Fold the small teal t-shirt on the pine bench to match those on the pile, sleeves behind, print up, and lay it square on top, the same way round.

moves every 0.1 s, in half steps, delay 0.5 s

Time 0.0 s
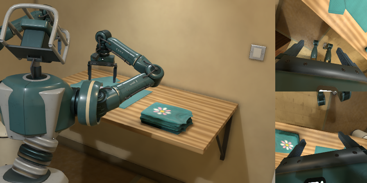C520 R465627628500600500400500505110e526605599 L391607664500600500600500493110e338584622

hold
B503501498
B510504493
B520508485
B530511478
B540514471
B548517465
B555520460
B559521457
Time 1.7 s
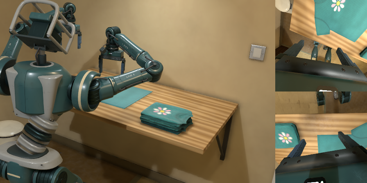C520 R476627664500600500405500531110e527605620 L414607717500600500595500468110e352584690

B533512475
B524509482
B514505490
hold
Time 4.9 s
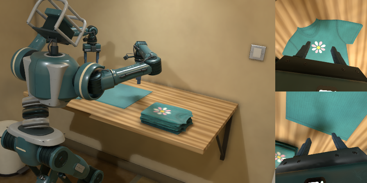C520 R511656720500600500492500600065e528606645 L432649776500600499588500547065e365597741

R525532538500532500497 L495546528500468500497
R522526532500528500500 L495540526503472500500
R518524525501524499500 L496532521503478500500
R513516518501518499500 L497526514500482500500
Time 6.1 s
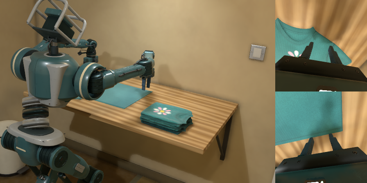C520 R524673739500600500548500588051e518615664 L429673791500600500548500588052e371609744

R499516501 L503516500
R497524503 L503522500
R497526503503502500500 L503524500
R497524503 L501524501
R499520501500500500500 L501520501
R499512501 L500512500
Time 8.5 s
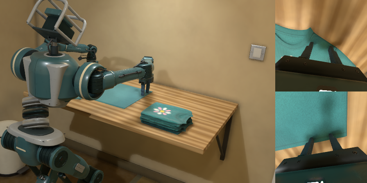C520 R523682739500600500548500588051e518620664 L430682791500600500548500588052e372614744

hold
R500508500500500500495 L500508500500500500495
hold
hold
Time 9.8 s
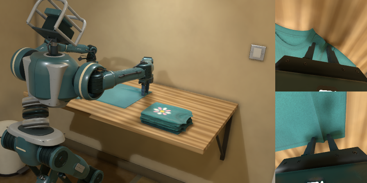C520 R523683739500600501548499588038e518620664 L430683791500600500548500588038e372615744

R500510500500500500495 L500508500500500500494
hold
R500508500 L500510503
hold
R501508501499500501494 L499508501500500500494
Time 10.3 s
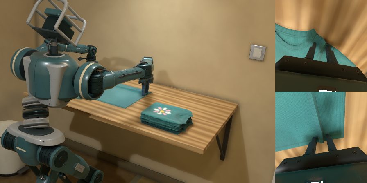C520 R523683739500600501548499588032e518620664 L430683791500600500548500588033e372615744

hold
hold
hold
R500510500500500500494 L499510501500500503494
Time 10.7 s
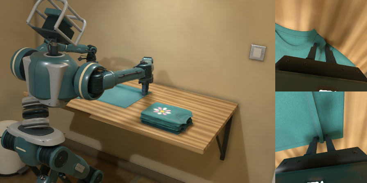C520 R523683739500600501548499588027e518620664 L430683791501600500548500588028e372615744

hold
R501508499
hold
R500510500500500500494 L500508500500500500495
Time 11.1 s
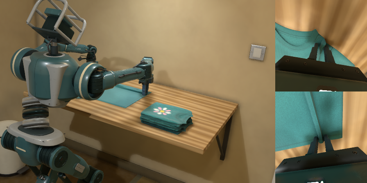C520 R523683740500600500548500588022e517621665 L430683791501600500548499588022e372615744

hold
R501508499
hold
R501508501499500501497 L499510501500500500496
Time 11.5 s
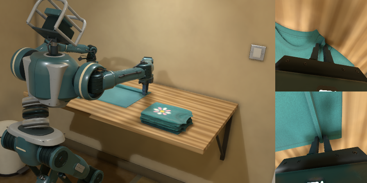C520 R523683740500600501548499588016e518620664 L430683791500600500548500588016e372615744

hold
R500510500 L499508501
hold
hold
R501508499 L500510500
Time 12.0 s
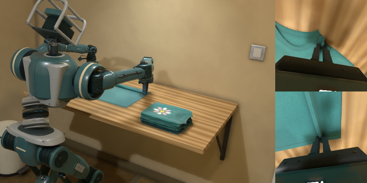C520 R523683739500600501548499588007e518620664 L430683791500600501548499588008e372615744

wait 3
L499508501
R500510500
hold
L500510500
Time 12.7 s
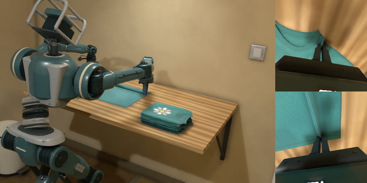C520 R523683739500600501548499588007e518621664 L430683791500600501548499588006e372615744

hold
hold
R500508500
hold
hold
R500510500 L499508501
hold
hold
L500510500
R500508500
hold
hold
R500510500
hold
L499508501
hold
R500508500 L500510500
hold
hold
hold
R500510500
L499508501
hold
hold
L500510500
R500508500
hold
hold
R500510500
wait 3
R500508500
L499508501
hold
R500510500
L500510500
hold
R500508500
hold
R500510500
hold
L499508501
hold
hold
L500510500
hold
hold
R500508500 L499508501499498501500
R501506499497500500500 L499506501496498502500
R500502500 L500502500
R501496501 L500498500500500500495
R503484503504500498500 L502484504506500497500
R504470507510500496495 L503470508510500496500
R506460508511500494500 L504460510511500494500
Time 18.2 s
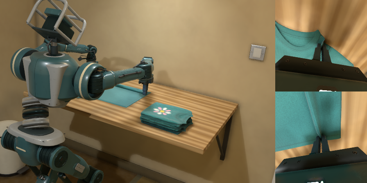C520 R523683739500600501548499588007e517621665 L430683791500600500548500588006e372615744

R506458508510500496500 L504458510510500496500
R506458511508500494500 L504458510510500496500
R507456510508500494500 L504458510510500496500
R506456508510500496500 L504456510508500494500
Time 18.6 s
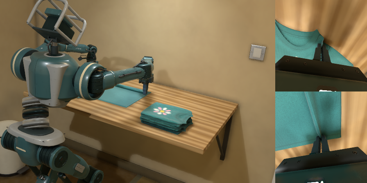C520 R523681740501600502548498588006e518619664 L430681791501600502548498588004e371613744

R506458508510500496500 L503456508508500494500
R504458510508500494500 L504456510510500496500
R504456510508500494500 L504458510510500496500
R506456508508500494500 L504458510510500496500
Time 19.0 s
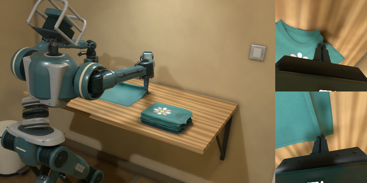C520 R525672742505599509548490587003e519614662 L431672793504599509547490587004e368608744

R506456508510500496500 L503458508508500494500
R506458508510500496500 L503456508508500494500
R506458508510500496500 L504458510510500496500
R504462507508500494500 L504462510508500497500
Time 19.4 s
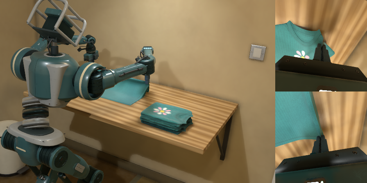C520 R526664744508599515547483587003e520611660 L432664795508599515547483587004e366605743

R504466507507500496500 L504466507507500496500
R503474506506500497500 L502474504506500497500
R502482504503500497500 L502482504504500498500
R501490501503500497500
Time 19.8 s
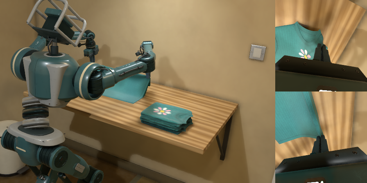C520 R527654746511597521547476585003e520607659 L433655797512597521546476585004e364601743

hold
L500500500
hold
hold
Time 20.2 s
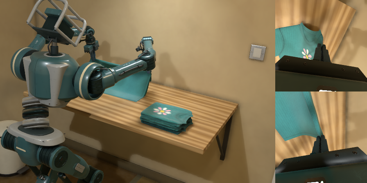C520 R528647747514595526546470584003e520604658 L433647799514595526545470584004e364598742

hold
L500498500
R500492500e499488501 L500492500e499484499
R500480500e499476501 L500480500e499472499
R500466500e499464501 L500466500e499464499
R500458500e499460501 L500456500e500460500
R500448500e497454503 L499448501e500454500
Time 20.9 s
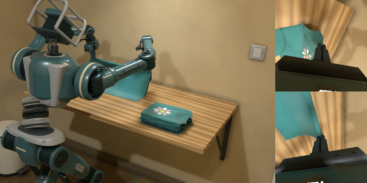C520 R528646747515595527545469584003e520604658 L434646799514595526545470584004e364598742

R500446500e497452503 L499446501e501452499
R500454500e499456501 L500454500e500456500
R500460500e500458500 L500460500e499458501
R500456500e500456500 L500458500e499456501
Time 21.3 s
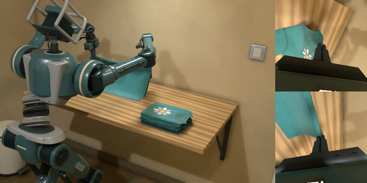C520 R528641747515595527546469584003e520597658 L434641799514595526545470584004e364591741

R501454499e500454500 L500454500e499454499
R501458499e500458500 L500456500e500458500
R501460501e499460501 L500458500e500460500
R501462501e499462501 L499462501e499462501
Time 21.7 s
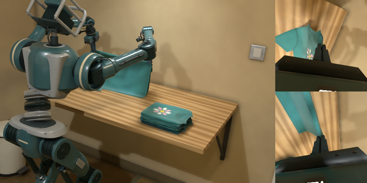C520 R528630747515595527545469584003e520588658 L434631799514595526546470584004e364581741

R500460500e500460500 L500460500e499460501
R499460499e500460500 L500460500e499458501
R500458500e500458500 L500458500e499456499
R500460500e500460500 L500460500e497458500
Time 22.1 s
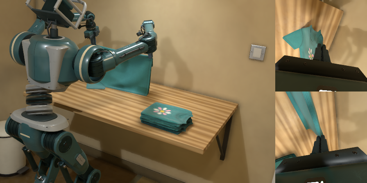C520 R528621747515595527545469584003e520579658 L434621799514595527545470584004e364572741

R500458500e500458500 L500458500e499458501
R500458500e500456500 L500458500e499458501
R500462500e500458500 L500462500e499458501
R500472500e501466499 L499472501e497464500
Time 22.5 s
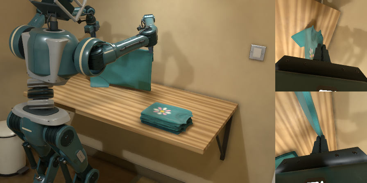C520 R528614747515595527545469584003e520572658 L434614799514595526545470584004e364566741

R501486499e501480499 L499486501e499476501
Le499492501
hold
hold
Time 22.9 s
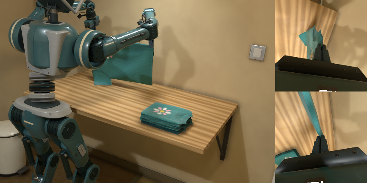C520 R528604747515595527546469584003e520561658 L434604799514595527545470584004e364555741

hold
hold
R500492500 L500492500
R500486503 L501484501501500499500
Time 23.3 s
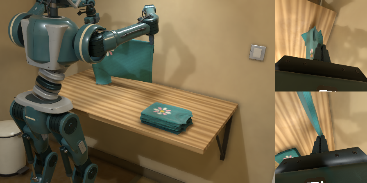C520 R528601747515595527545469584003e520559658 L434602799514595526545470584004e364552741

R500478503 L501476501
R500472503501500499500 L503472503503500500500
R503468503 L503470503504500498500
R503468503503500500500 L503468503
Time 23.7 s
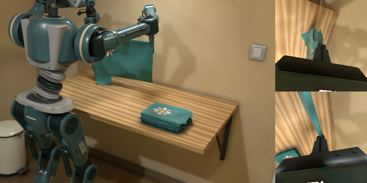C520 R528601747515595527545469584003e520558657 L433601799514595526545470584004e364552741

R502468504503500500500 L500468503
R502468504 L503468503501500499500
R502470504503500497500 L503470503503500497500
R502470504 L501470501
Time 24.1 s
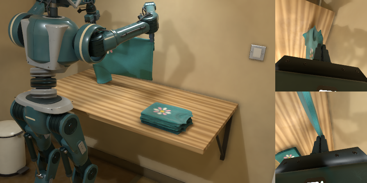C520 R528596748515595528545468583003e519556658 L434596799515595528545468583004e364550741

R500476503 L500474503503500500500
R501484501 L501482501
R501492501 L501492501
R500496500
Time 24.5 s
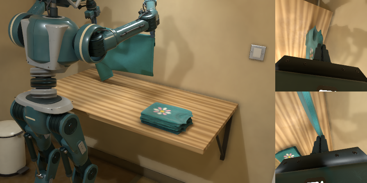C520 R529589749516594529545467583003e517554659 L435589800516594529545467583004e366548740

hold
hold
hold
hold
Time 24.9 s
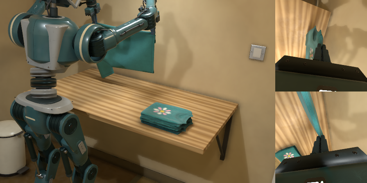C520 R529585749516594529545466583003e516552660 L435585800516594530545466583004e366546739

hold
hold
hold
hold
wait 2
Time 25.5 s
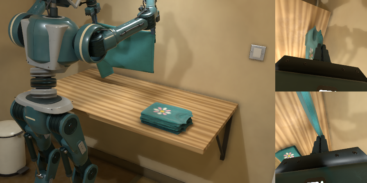C520 R529585749516594529545466583003e516552660 L435585800516594530545466583004e367546739

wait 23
R498502496 L498502496
R496506490 L494506492
R493508485 L491508486
R490510482 L490510482
R488514478 L487514476
R487518473 L484518473
R484522468 L482522469
R482524466501500501500 L482524466
R481528462 L481528462500500497500
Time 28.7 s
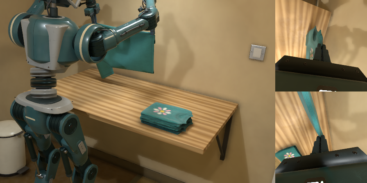C520 R527587747516594530545466583003e519553657 L434587798516594530545466582004e362546739

R479530461500500500500 L479530461
R478534459 L478532459
R479534461 L479534461e466502495
R479536461 L479536461e467502494
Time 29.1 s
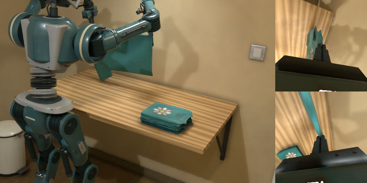C520 R524591741516594530545466583003e524554650 L430591792516594530545466583004e354546739

R478536462 L478536462
R479538464 L479536464499500501500
R481538465 L479538464
R481540465 L482540464
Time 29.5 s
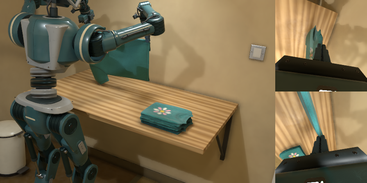C520 R520597733516594530545466582003e528557642 L426597784517594530544465582004e345548739

R481540465e509510476 L482542464
R481542465e509508473 L481542465
R481540465 L481540465
R481542465 L481540465
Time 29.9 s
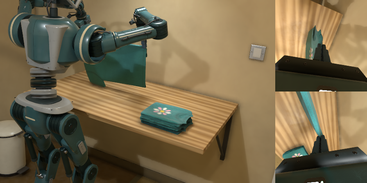C520 R515605725516594530545466582003e531560636 L421605776517594530545466583004e339549738

R481542465 L481542465
R482542466 L481544465499500501500
R481542465497500500500 L481542465
R481542465 L482542466e489506497
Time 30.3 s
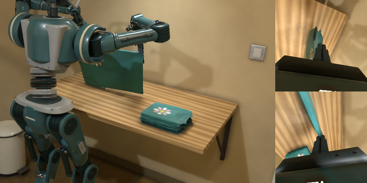C520 R512613718516594530545466582003e533562632 L418613769517594530545466583004e335551737

R481542465 L482542466e489508497
R481542465 L481540465
R482540466 L481540465
R482542466499500501500 L481542465499500501500
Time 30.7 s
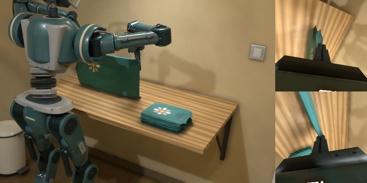C520 R507623710516594530545466583003e535566627 L413623761516594529545467583004e331555737

R481542465 L481542465
R481542465 L482542464
R481542465 L482542464497500500500
R481542465497500500500e503512494 L482542466e487536502
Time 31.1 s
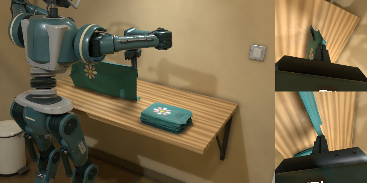C520 R504630703516594529545467583003e535569624 L410630754516594529545467583004e329557737

R481542468e503512494 L481542468
R481542468e501514496 L479542466
R481542465 L481542465e494530500
R482542464 L482542464499500501500e492542500
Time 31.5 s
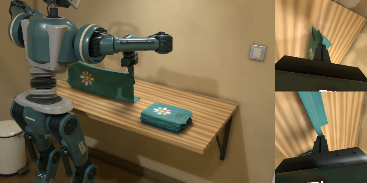C520 R499640695515595529546468583003e536574620 L405640746515595528545468583004e326562737

R481542465 L481542465e493544499
R481542465499500501500 L482540466e497530500
R482542466 L481542465e499524501
R482542466 L482542464499500501500
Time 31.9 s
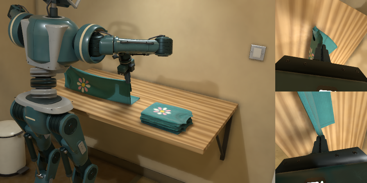C520 R495649688515595527546469583003e537577619 L401649739516595527545469584004e324569737

R481540465499500499500 L481540465e491544495
R481542465497500500500 L481542465499500501500
R479540466 L479540466
R484538468499500501500 L482536469497500500500e496530493
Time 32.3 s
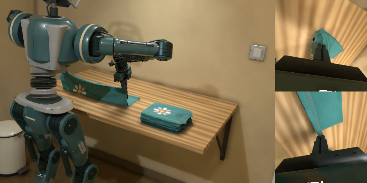C520 R491658680514595527546470584003e537582617 L398658731515595526545470584004e323576737

R485536469499498501500 L484534471e491536489
R485530475497500500500 L485532475499500501500e493530493
R487526476497500500500 L487528476499500501500
R490522482499500501500 L490522479
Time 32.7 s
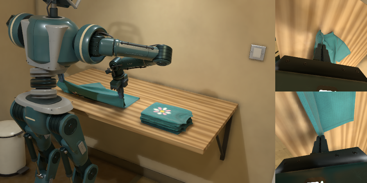C520 R487667673514596526546471584003e536587617 L394667724514596526545471584004e322584737

R491520483499500501500 L491518483499500501500
R494514486 L493514487
R496510490 L494512492
R497506494
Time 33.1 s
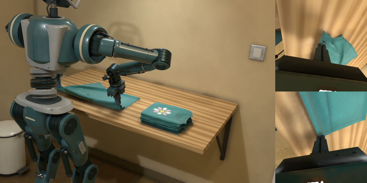C520 R484674667513596524546472584003e535591617 L390674718513596524545472585004e321590735

hold
hold
hold
R500500500499500501500 L499500499499500501500
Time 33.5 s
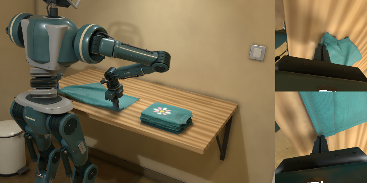C520 R482677663512596523546473585003e535593617 L389677714513596523546473585004e322593735

R498500496 L497500497e490504496
R497502494496500502500 L496502493496500502500e489508492
R494502492496500502500 L493502490496500502500e489508492
R496502493494500503500 L493502490494500503500e491504495
R496502490494500503500 L493502490494500503500e497500497
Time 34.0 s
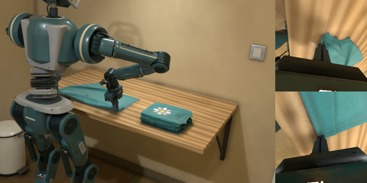C520 R482678663512596523546474585003e535594617 L388678714513596523546474585004e322593735

R496502490494500503500 L493502490494500503500
R494504489494500503500 L493502490494500503500
R496504490494500503500 L493502490494502503500
R496504490494500503500 L493502487494502503500
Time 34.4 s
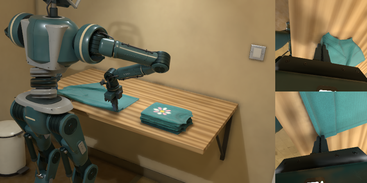C520 R481678662511597521547477585003e535594617 L387678712511597521546476586004e320594733

R496502490494500503500 L494502489494500503500
R496502490494500503500 L493502490494500503500
R496502493 L494502494
R498502496497500500500 L496502496497500503500
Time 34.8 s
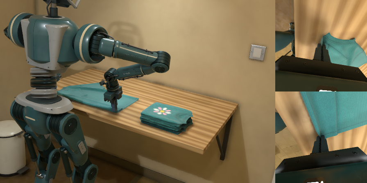C520 R480679660509598517547481586003e535593617 L386678711510598517546481586004e319594733

L498502496
R500500500499500501500
hold
hold
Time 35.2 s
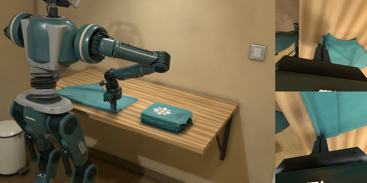C520 R479679658507599513547485587003e535593617 L384679708508599513547485587004e319594733

R499500499499500501510e500496506 L499500499497500500510
R497500494496500502516e502494507 L497498497496500502515
R496500493494500503500 L496498493494500503500
R496500493493500504508 L497500492493500504508
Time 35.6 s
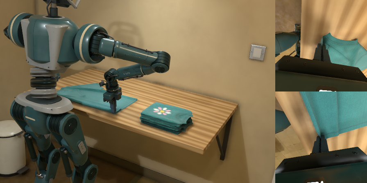C520 R479679657507599512547486587003e535593617 L384679708507599512548486587004e319594733

R496500493493500504500 L497500492493500504500
R494500492493500504509 L496500493492500503509
R496500490492500503500 L494500492492500503500
R496500490492500503504 L494500492493500504505
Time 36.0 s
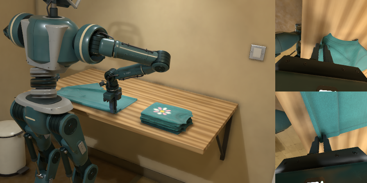C520 R478679657506599510548488587019e535593618 L384679707506599510548488587019e319594733

R496500493493500504500 L496500493493500504500
R497500494496500504500 L497500494494500503500
R500494497 L498494496
R499486499 L499486499
